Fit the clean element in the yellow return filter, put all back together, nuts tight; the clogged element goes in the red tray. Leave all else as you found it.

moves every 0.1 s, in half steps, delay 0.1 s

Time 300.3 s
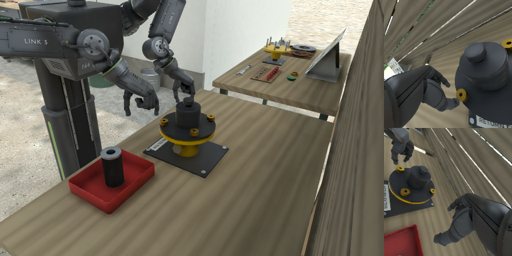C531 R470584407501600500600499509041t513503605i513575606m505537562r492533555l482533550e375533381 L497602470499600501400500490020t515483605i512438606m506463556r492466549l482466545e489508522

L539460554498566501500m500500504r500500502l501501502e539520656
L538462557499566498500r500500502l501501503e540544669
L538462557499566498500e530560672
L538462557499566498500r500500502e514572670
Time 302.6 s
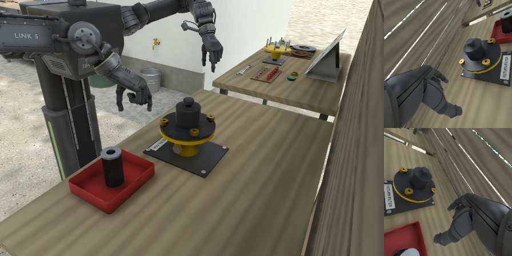C531 R466581407500600500600500509041t513503605i513575606m505537562r492533555l482533550e372533381 L518582499500600500457500590040t513497605i512424606m506464562r492466556l482468550e490535593

hold
hold
hold
hold
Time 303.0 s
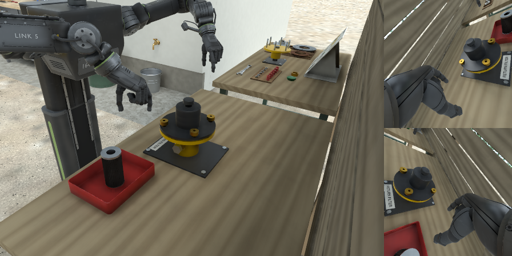C531 R466581407500600500600500509041t513503605i513575606m505537562r492533555l482533550e372533381 L518582499500600500457500590040t513497605i512424606m506464562r492466556l482468550e490535593

hold
hold
hold
hold
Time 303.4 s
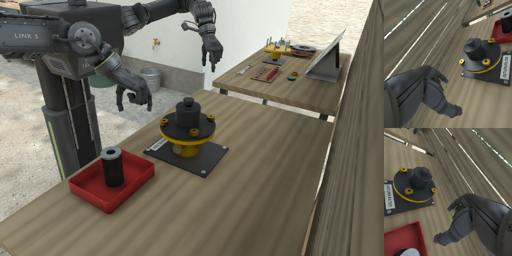C531 R466581407500600500600500509041t513503605i513575606m505537562r492533555l482533550e372533381 L518582499500600500457500590040t513497605i512424606m506464562r492466556l482468550e490535593

done
